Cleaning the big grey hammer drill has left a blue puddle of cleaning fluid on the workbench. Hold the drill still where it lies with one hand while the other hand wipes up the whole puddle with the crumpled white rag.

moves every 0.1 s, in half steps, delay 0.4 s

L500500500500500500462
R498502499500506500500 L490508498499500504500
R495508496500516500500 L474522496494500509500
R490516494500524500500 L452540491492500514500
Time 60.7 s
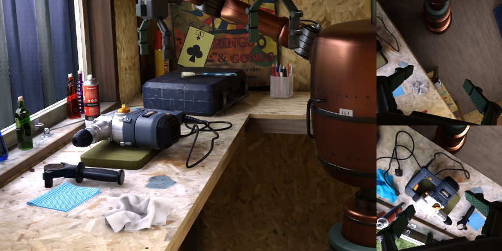C515 R473567729500600500552500414138e520529796 L549546614500600500552500414138e634501606

R484524491500530500500 L431556490490500515500
R478530489500530500500 L417568486491500516500
R477532487500530500500 L407576484491500516500
R477534487500528500500 L403580483491500518500e448528505
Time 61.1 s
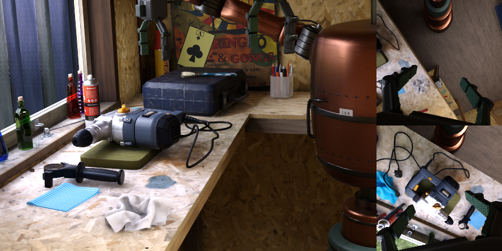C515 R472568728500600500547500412138e520530795 L547548614497600498552500414119e633501606

R479534487500530500500 L402580482491500518500
R480534490499530502500 L402580482489500517500
R480536490499530502500 L401580484491500518500
R482536491499528502500 L401582484491500518500
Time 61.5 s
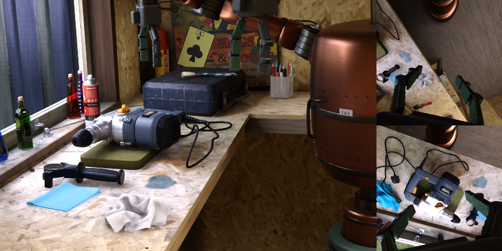C515 R468573726500600500530500405138e519531793 L532560611489599493552500414100e627505606

R483538489500528500500 L401582484490500520500
R486538492500530500500 L401582484488500519500
R486538492500530500500 L401580484488500519500e440550521
R487540495500530500500 L403582483489500517500e439556523
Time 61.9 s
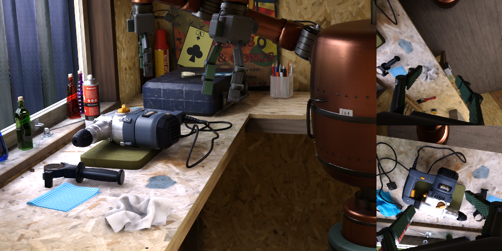C515 R465579725500600500512500401138e517534791 L515574608480597487552500414100e617511608

R488540493500528500500 L407586480491500518500e442560522
R490540494500528500500 L410590477491500518500
R494540493499530502500 L415594475490500520500
R496540499499530502500 L423594476488500519500
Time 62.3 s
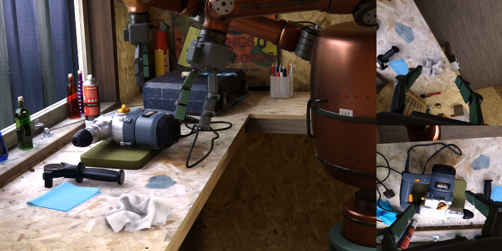C515 R462586723500600500495500400138e516536789 L498588606470594482552500414100e606520610

R498538499499530502500 L436590477488500519500
R498532499500528500500 L450578480489502517500
R501526498500528500500 L462564481491502518500
R501516498500522500500 L475544486492500514500
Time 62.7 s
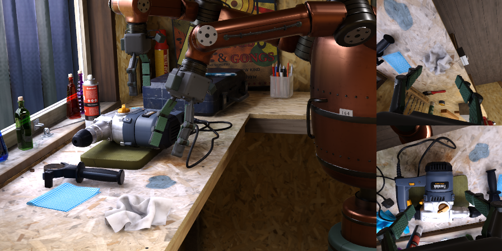C515 R460594722500600500477500403138e515539788 L482604602462589477552500414100e595532614

R502508501500514500500 L488522491
L496506499498500506500
hold
hold
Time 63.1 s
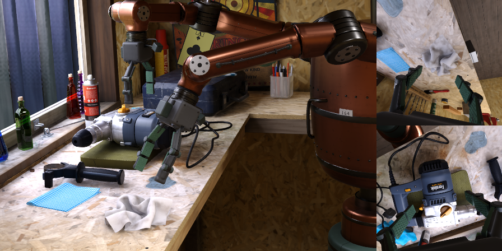C515 R460599722500600500460500408138e514542789 L473618599453584472551500414100e590543616

hold
R500498500
hold
L503498499
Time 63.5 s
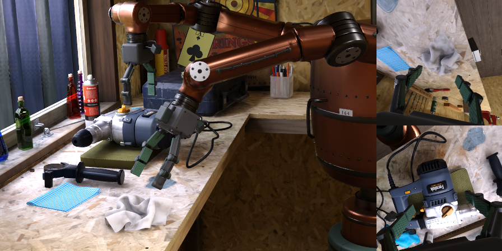C515 R460600722500600500456500410138e514542789 L472619598451582471551500414100e590544616

hold
hold
hold
R502518501 L490514494
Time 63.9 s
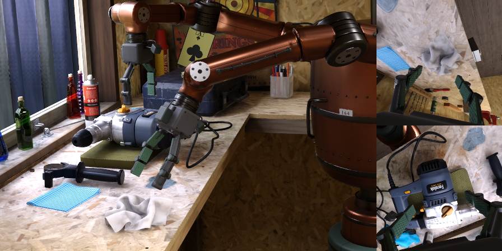C515 R460600722500600500457500410138e514542789 L472619598450582471551500414100e590544616

R502540501500502500500 L477530487
R501570503e496522509 L467558480
R501584503e496528511 L467572480
R503584503e496530511 L475576486
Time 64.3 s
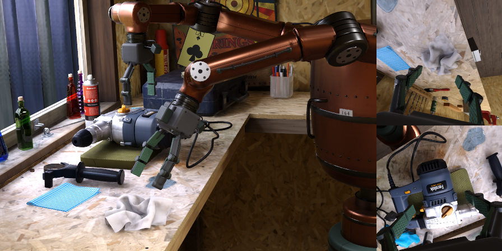C515 R460600722500600500457500410138e514542789 L473619598450582471551500414100e590544616

R506572500e496526509 L488568493
R510554497 L496554499
R510538496 L500542500
R509518495
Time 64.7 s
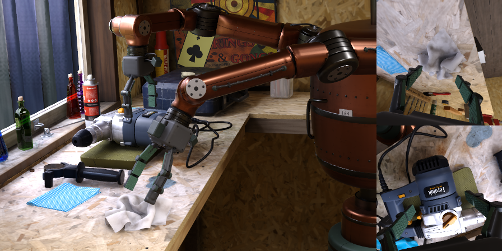C515 R460612722500600501456501410138e514545790 L467629595451582471551500414100e586555619

L500510500
R503500499
L502502501
hold
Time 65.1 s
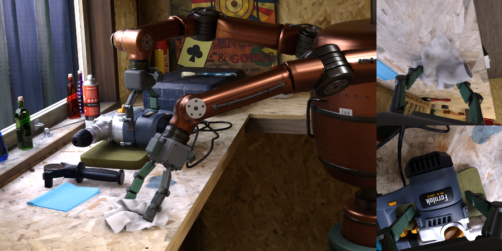C515 R461621722500600501456501410138e513549791 L466639594451582471551500414100e583563621

hold
R503500499500502500460 L502500501500500500490
R503500497500502500460 L500498500500500500490
R504500495500500500460 L500498500500500500490
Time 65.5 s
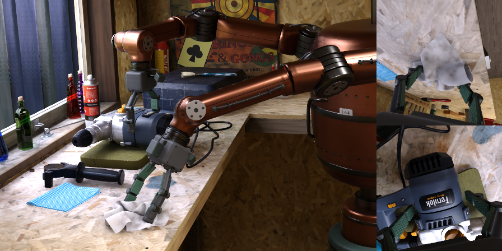C515 R462622722500600500456500410138e513549791 L466639594451582470551500414100e583564621

R504498495500500500460 L500498500502500501490
R502498494500500500460 L500498500502500501490
R503498493498500499490 L500498500502500501490
R503498493497500501490 L500500500500500500490
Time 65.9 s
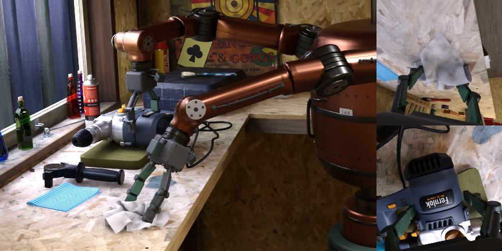C515 R462622721500600500455500411128e513550791 L467639594451582470551499414090e583564621

R504496491497500501490 L502500501500500500490
R504496489 L502498501500500500490
R507494488 L500498500502500501490
L500498500502500501490
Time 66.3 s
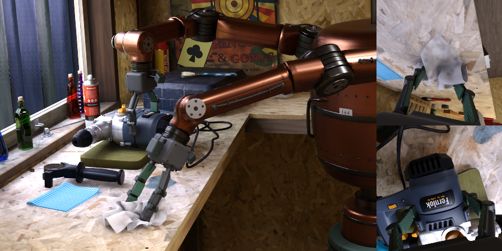C515 R462622721500600501455501411121e513550791 L466638594451582470551500414076e583563621

L501500498502500501490
L503500499502500501490
L503498499502500501490
L503498499502500501490
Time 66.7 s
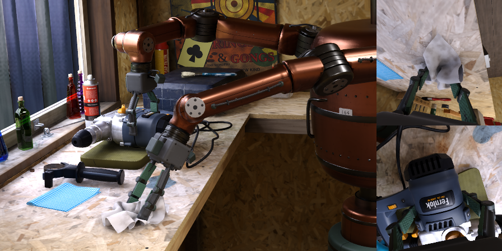C515 R462622721500600501455501411121e513550790 L466638594451582470551499414057e583563621

L503496499500500500490
L503496497500500500490
L503496499500500500490
L503496499500500500490
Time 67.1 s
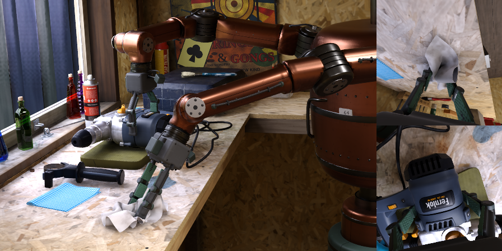C515 R462622722500600501455501411121e513550791 L466638594451582470551500414038e583563621

L501494498500500500490
L503480497500500500490
L503466497502500501493
L504442501502500501495
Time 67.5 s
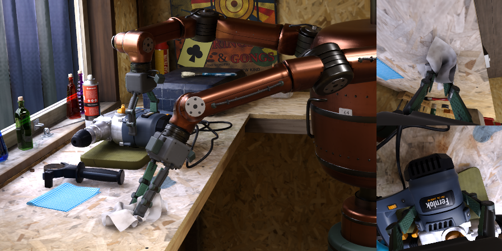C515 R462622722500600501455501411121e513550791 L466637594451582470551500414023e584563621

L505426509
L508410529501502498500
L512408556502504494500
L517426587504506491500
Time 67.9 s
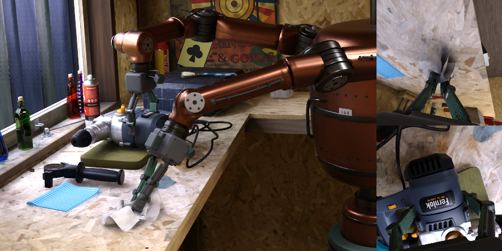C515 R461622722500600501454501411121e513550791 L466634594451582470551500414006e584561621

L520450607506508491490
L523480621506508490500e498446532
L523496626506508490500e494456536
L524502628506508490500
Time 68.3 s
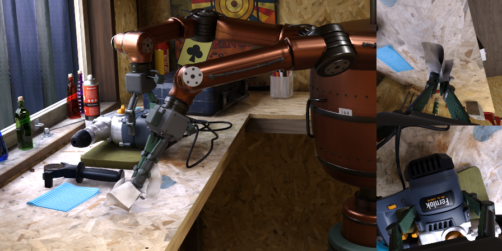C515 R461623722500600501454501411121e513550791 L467619601452583472550500413005e585551620

L522504627506508490500
L523504626506510490500
L523502626506510490500
L523504619506510490500
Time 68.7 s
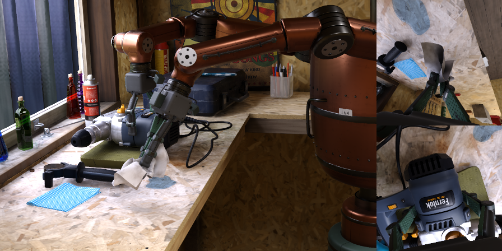C515 R461623722500600501454501411121e513550791 L470615622455586476546499411004e585541625

L520502611506508490500
L518502595506508490500
L515502575506508491500
L513500544503506493500
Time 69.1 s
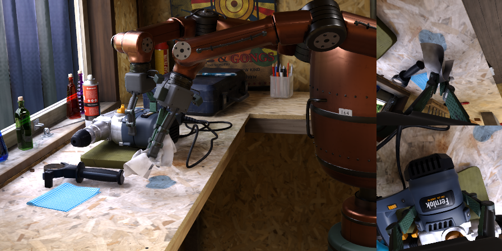C515 R461622722500600501454501411121e513550791 L474616644460590481541499409004e583537632

L508498518
hold
hold
hold
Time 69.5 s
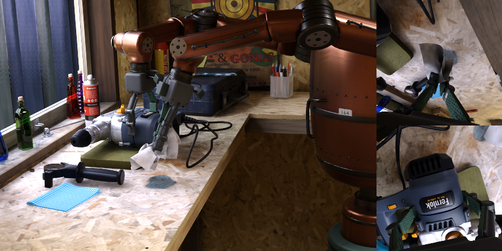C515 R461623722500600501454501411121e513550791 L476617661464592486537500407004e580537639

L503498497
hold
L506496496
hold
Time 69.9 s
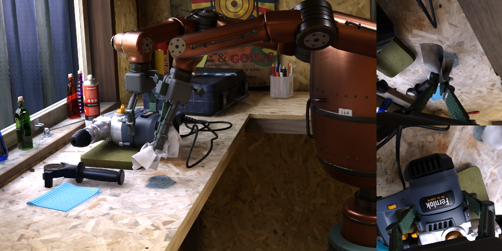C515 R461623722500600501454501411121e513550791 L476617662466593486536499407004e579538641

hold
hold
R514492480496498500500
R514492480 L506498496
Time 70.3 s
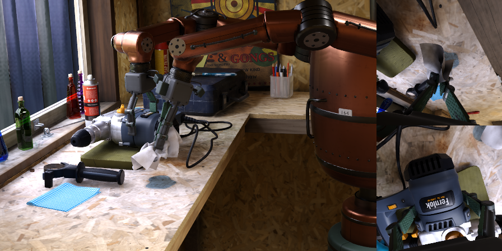C515 R461622722500600501454501411121e513550791 L476617662466593486536499407004e579538641

hold
hold
hold
hold
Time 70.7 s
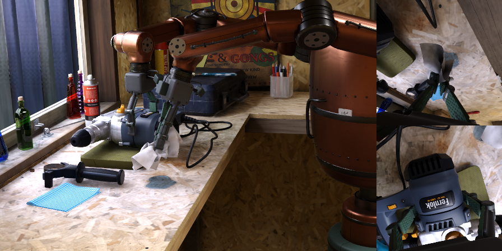C515 R461623722500600501454501411121e513550791 L476617662466593486536499407004e580537641

hold
L503498497
hold
hold
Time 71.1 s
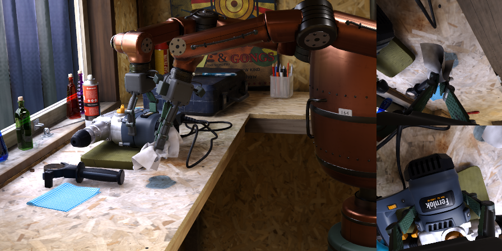C515 R461623722501600501455501411121e513550791 L477617662466593486536499407004e580537640

hold
hold
hold
hold
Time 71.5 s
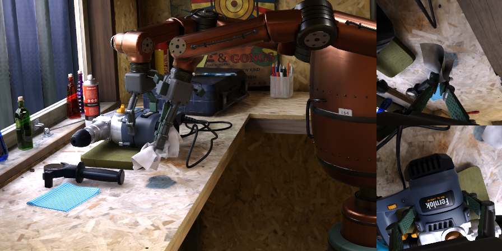C515 R461623722500600501455501411121e513550791 L477617662466593486536499407004e580537640

hold
hold
hold
hold
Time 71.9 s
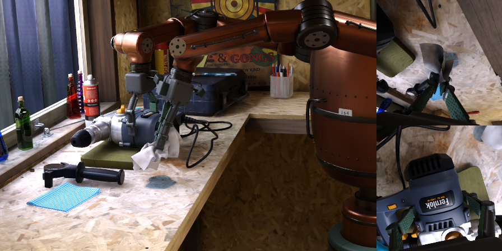C515 R461623722500600501455501411121e513550791 L477617662466593486536499407004e580537640

hold
hold
hold
hold
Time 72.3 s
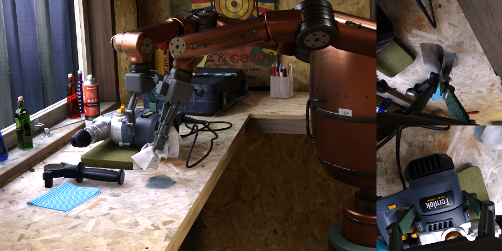C515 R461623722501600501455501411121e513550790 L477617662466593486536499407004e580537640

hold
hold
hold
hold
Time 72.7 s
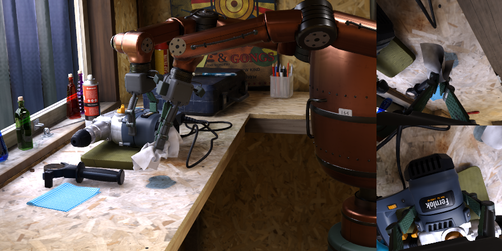C515 R461623722500600501455501411121e513550790 L477617662466593486536499407004e580537640

hold
hold
hold
hold
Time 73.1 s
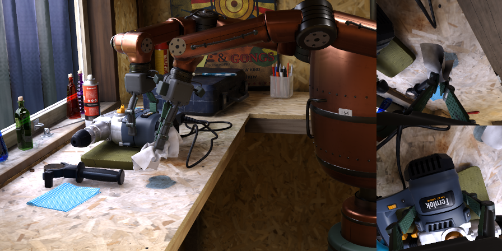C515 R461623722501600501455502411121e513550790 L477617662466593486536499407004e580537640

hold
hold
hold
hold
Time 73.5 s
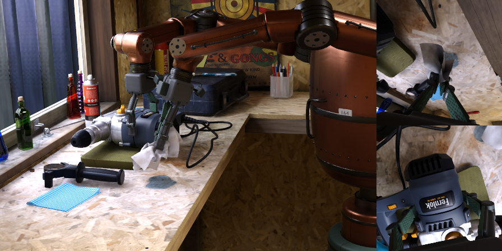C515 R461623722501600501455502411121e513550790 L477617662466593486536499407004e580537640

hold
hold
hold
hold
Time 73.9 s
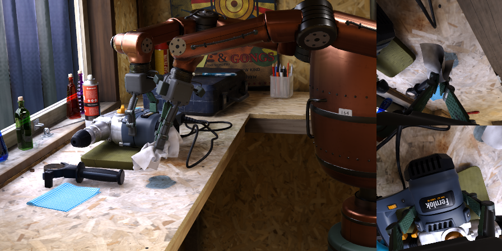C515 R461623722501600502455502411121e513550790 L477617662466593486536499407004e580537640

hold
hold
hold
hold
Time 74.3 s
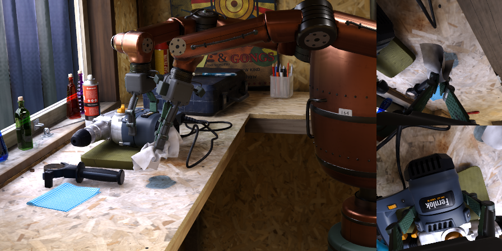C515 R461623722501600502455502411121e513550790 L477617662466593486536499407004e580537640

hold
hold
hold
hold
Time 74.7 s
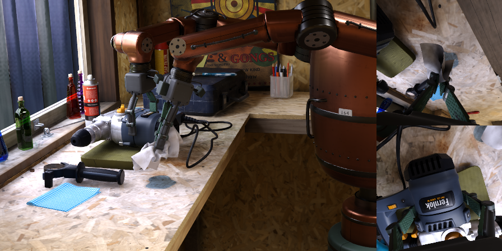C515 R461623722501600502455502411121e513550790 L477617662466593486536499407004e580537641

hold
hold
hold
hold
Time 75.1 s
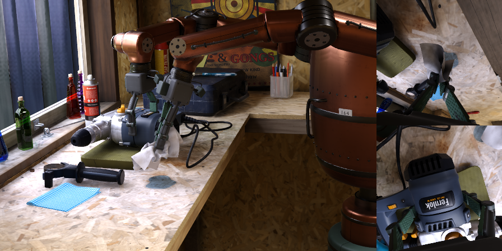C515 R461623722501600501455502411121e513550790 L477617662466593486536499407004e580537640

hold
hold
L502498501
R505490493
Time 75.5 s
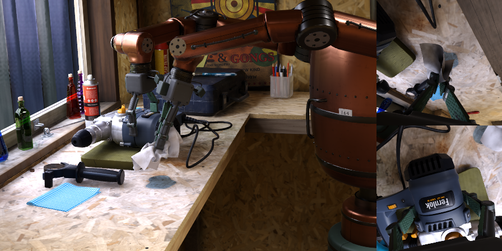C515 R462623721501600502455502411121e513550790 L477617662466593486536500407004e580537640

hold
L503498499
hold
hold
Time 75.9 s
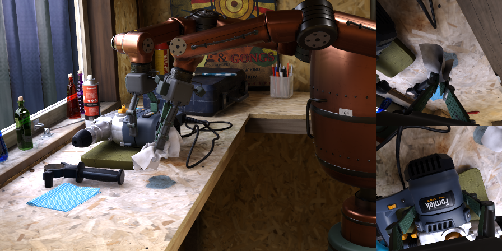C515 R462623721501600502455502411121e513550790 L477617662465593486536500407004e580537640

L503510499498502506500
L503530499494502515500
L504558500494500521500
L506578500492500525500e504490501
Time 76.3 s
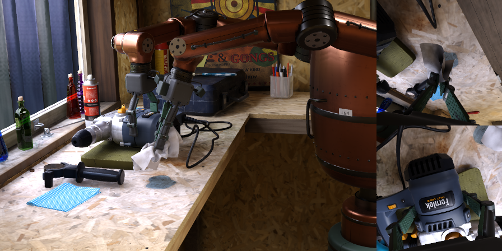C515 R462623721501600502455502411121e513550790 L477617662465593486536500407004e580537640

L506582500494500521500
R508490490 L506576500493502517500
L504558500496500511500
L505540498498500506500
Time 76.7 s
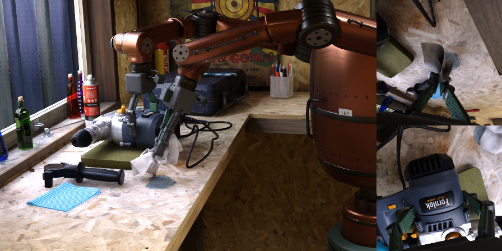C515 R462623721501600501455502411121e513550790 L477623662458589483536500407004e580536639

L503522497
L504510495
hold
L505504493
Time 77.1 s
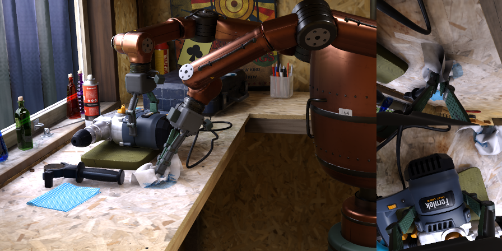C515 R462623721501600501455502411121e513550790 L477636662449584480536500407004e579537642

L506504491
L506504491
L501504487
L493504484
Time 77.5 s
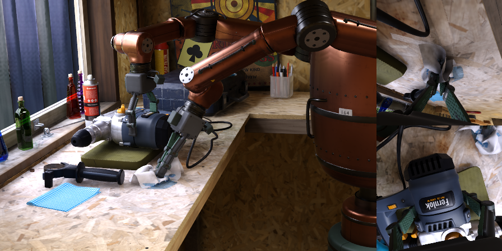C515 R462623722501600502455502411121e513550790 L477638662449584480536500407004e579538642

L490504477
L490504470
L500504468
L511504468
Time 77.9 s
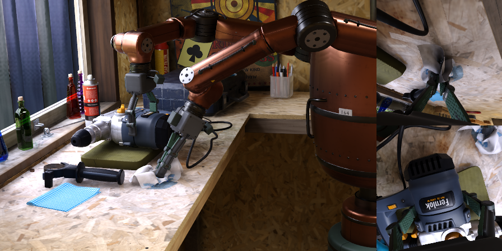C515 R461623722501600502455502411121e513550790 L477638661449584480536500407004e579538642

L519504473
L527504481
L529504492
L529504503
